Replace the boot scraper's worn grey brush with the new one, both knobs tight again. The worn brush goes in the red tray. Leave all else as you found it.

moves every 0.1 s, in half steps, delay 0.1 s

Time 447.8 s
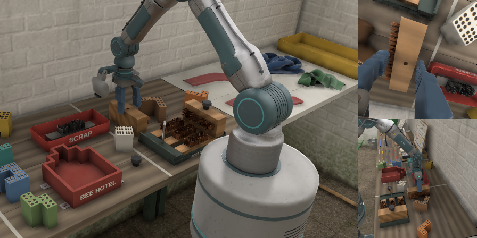C529 R465692610500600500428500431063e514557565

R507502504
R504498501
hold
R501498499500500500472
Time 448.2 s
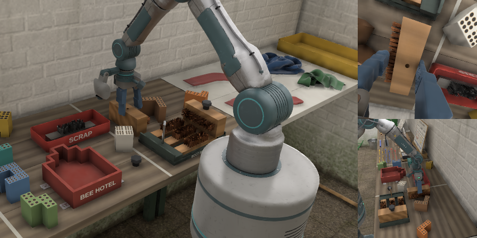C529 R466693611500600500428500431063e513558566

hold
hold
hold
R501494499
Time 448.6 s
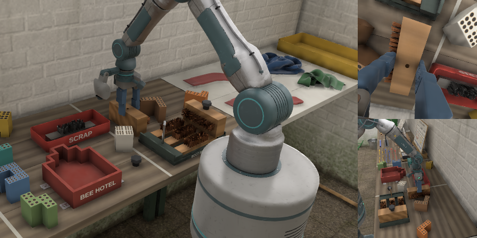C529 R466694611500600500428500431048e513558566

R501482499
R501468499
R503458500
R503458500
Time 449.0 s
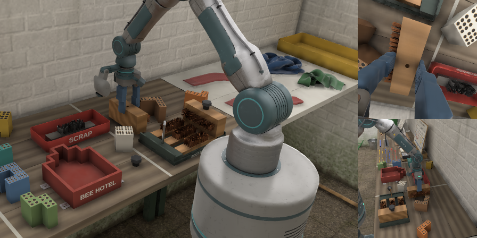C529 R466689611499600500428499431048e515555564

R501472501
R500486500
hold
hold
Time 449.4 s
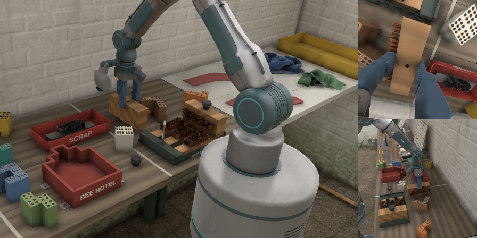C529 R466686611499600500428499431048e516554563

R503474497
R504450496
R510420490
R519404480
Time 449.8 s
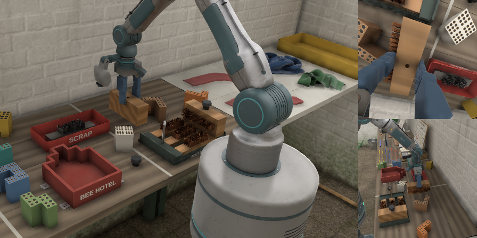C529 R466680610499600500428499431048e518551562

R536402462
R553416445
R566440431
R572460422
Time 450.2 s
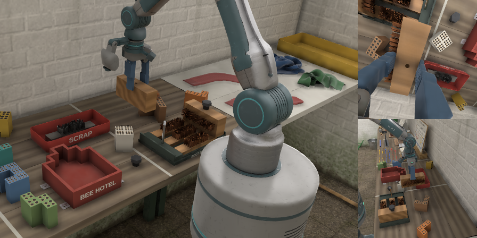C529 R474661602499600500428500431048e529539551

R576476418
R579482415
R579486415
R575490419
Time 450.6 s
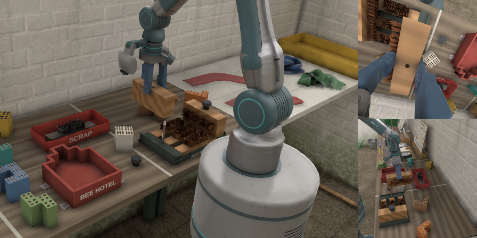C529 R490657584499600500428499431048e543529537

R557508438
R536526462
R517532483
R506526494500500497500
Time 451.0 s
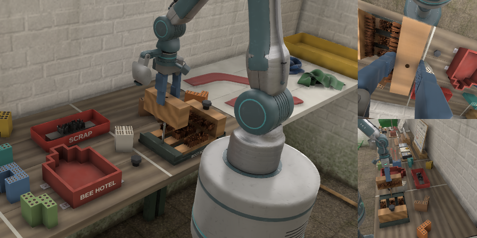C529 R501660573499600500428499431048e551526529

R501510499
R504500499
hold
hold
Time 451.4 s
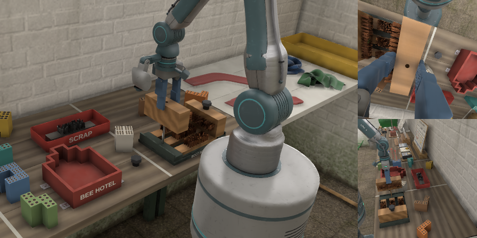C529 R501663573500600500428500431048e548526531

R500500500
R500508500
R500512500
R501510499
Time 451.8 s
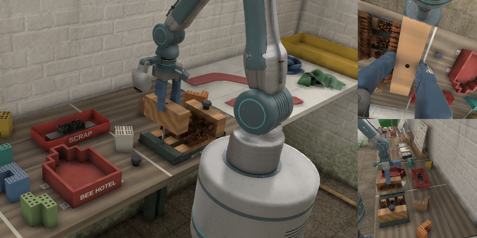C529 R501665573500600500428500431048e547527532

R503504497
R504500496
R503500494
R500500494
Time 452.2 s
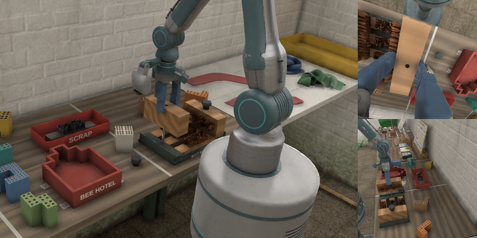C529 R501666572500600500428500431048e546527533

R496496499
R496494501
R499494504
R500496506
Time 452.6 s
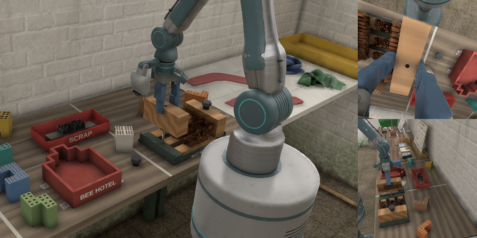C529 R500667572501600500428500431048e545527533

R503496506
R504494504
R506494503
R507494498
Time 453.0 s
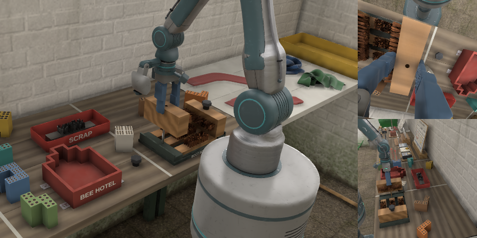C529 R501667573500600499428499431048e545528534

R506494497
R503494494
R500496497
R499498501
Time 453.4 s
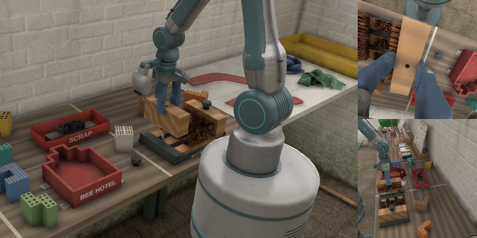C529 R501667572500600500428500431048e546527533

hold
hold
hold
R501516499
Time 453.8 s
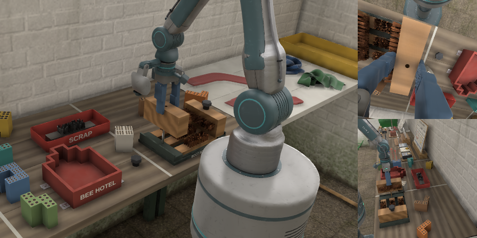C529 R501667573500600500428500431048e545527534

R503538500
R501556501
R500558500
R501546499
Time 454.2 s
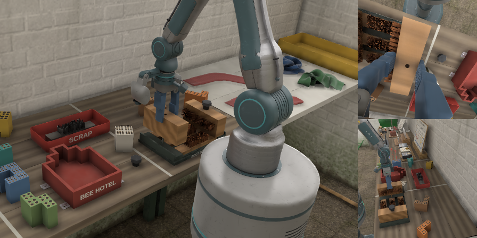C529 R501677573500600500428500431048e540530538

R500530500
R501520501
R501516501
hold
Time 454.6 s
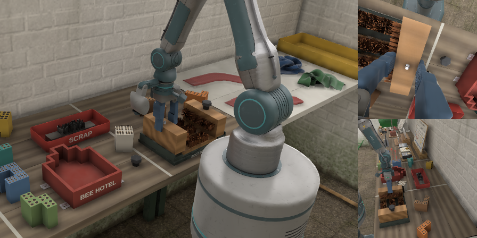C529 R501685573500600500428500431048e534534544

R500498500
hold
hold
R500498500500498500514
hold
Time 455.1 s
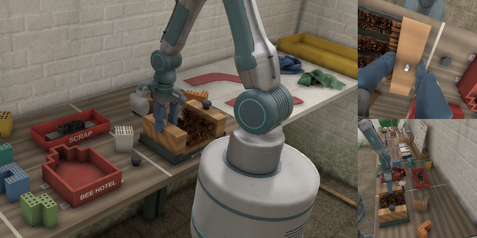C529 R501685573500600500428500431048e533535545

hold
R504498499500500500500
R501488496
R498470493
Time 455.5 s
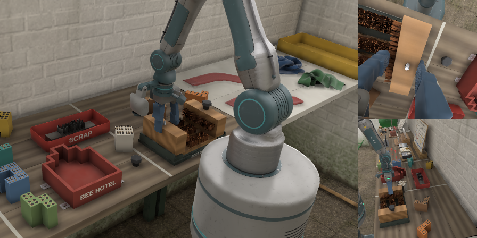C529 R500685573500600500428500430062e533535545

R496448487500490500488
R493430482500474500500
R488438470500446500500
R479468455500416500500
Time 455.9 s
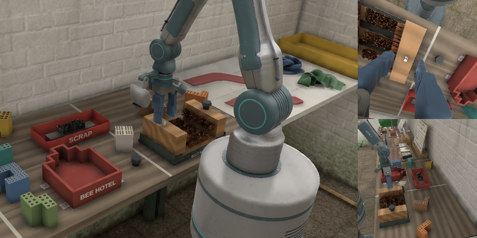C529 R499674570500600500438500421050e539530537

R473494443499396498500
R471500440499390498500
R475506440498390500500
R475518440498390502500
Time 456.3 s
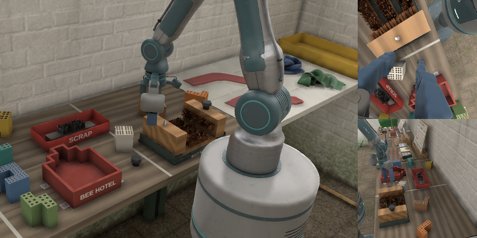C529 R493672558501600501509501400050e540529531

R478542449498402502500
R481570462500426500500
R489576476500454500500
R496562489499478502500
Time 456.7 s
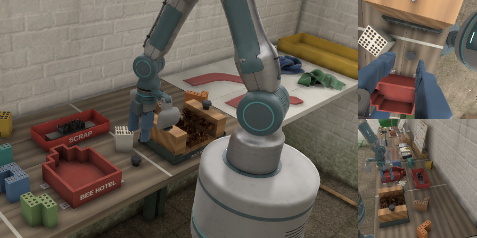C529 R488684548501600501567500426050e529532530

R501536496
R504514499
R503500500500500500500
R503498500
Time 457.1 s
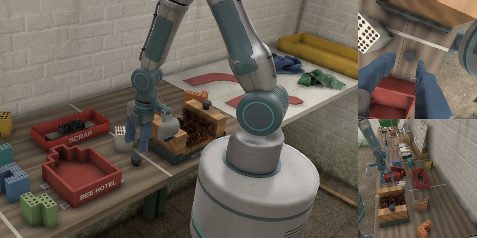C529 R488691547500600500572500430050e521537533

hold
hold
hold
R503508500
R503522500
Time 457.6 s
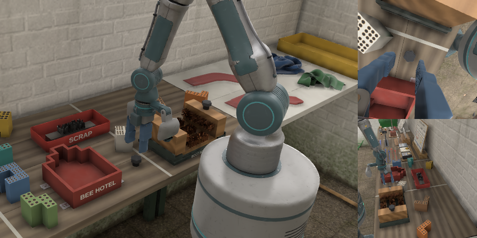C529 R488691548500600500572500430050e520537533

R503540500
R503550500
R503550500
R500540500500500503500
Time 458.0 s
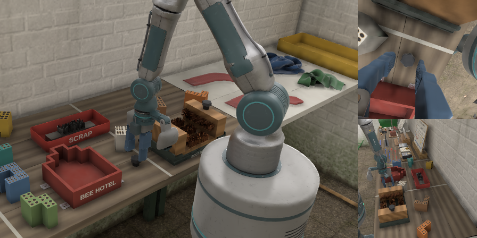C529 R488700548501600500572500430050e513543536

R497526503
R497512506
R499502504
hold
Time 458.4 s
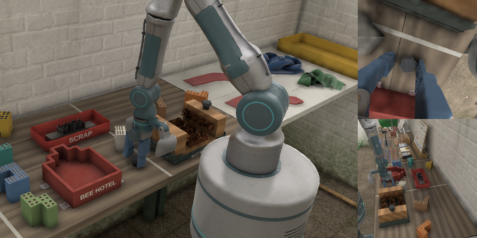C529 R487706548500600500572500430050e508548539

hold
R503498500500500500475
hold
hold
hold
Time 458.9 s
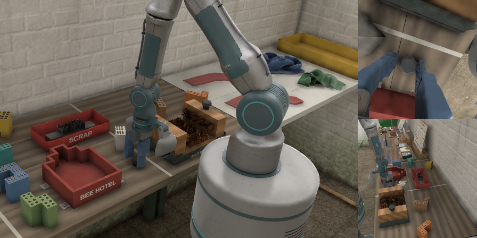C529 R487706548500600500572500430036e507548539

hold
hold
R503494500
R503482500
R503470500
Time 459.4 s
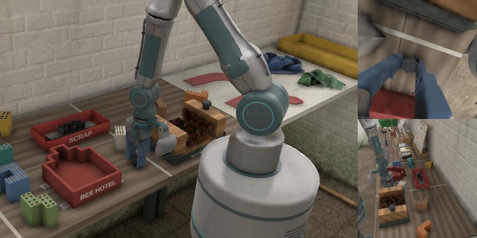C529 R487706548500600500572500430035e508548539

R503464500
R501464499
R501478499
hold
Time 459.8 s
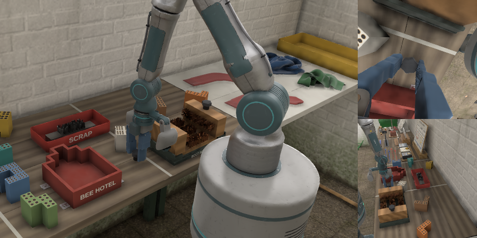C529 R487699548499600500572500430035e513543537

R501498501
hold
hold
hold
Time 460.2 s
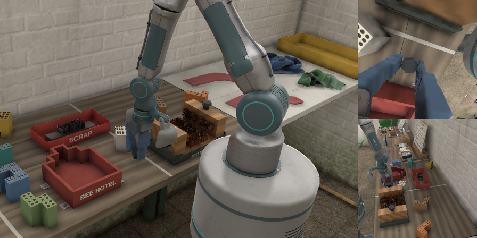C529 R487698548500600500572500430035e514542537

R501480499
R503460500
R508434506500492500500
R514418514500480500500
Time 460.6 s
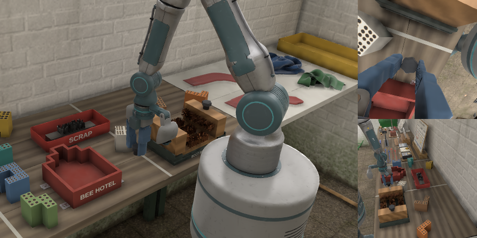C529 R487693549500600500572500431035e517540535

R524414529500462500500
R536422546500442500500
R547438562500422500500
R553454572500408500500
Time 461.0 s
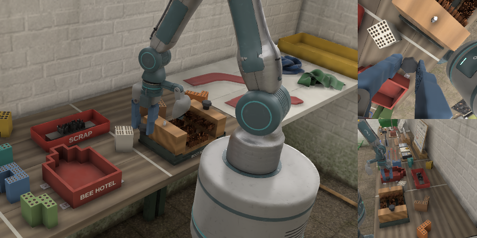C529 R492676556499600500591501459035e535530531

R555468578502400499500
R558476580502398500500
R554486572502408498500
R544494559502424498500
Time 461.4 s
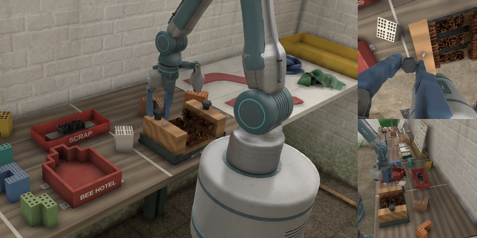C529 R504669573499600499595501530035e545528534

R525512534503454499500
R509528512
R500534500
R499526497
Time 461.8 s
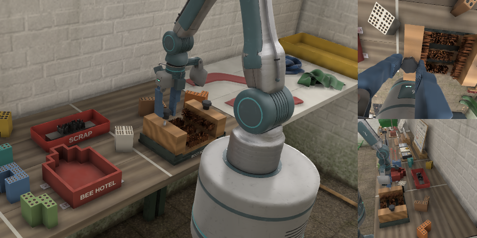C529 R509673579500600499584500555035e545529539

R502512497
hold
hold
hold
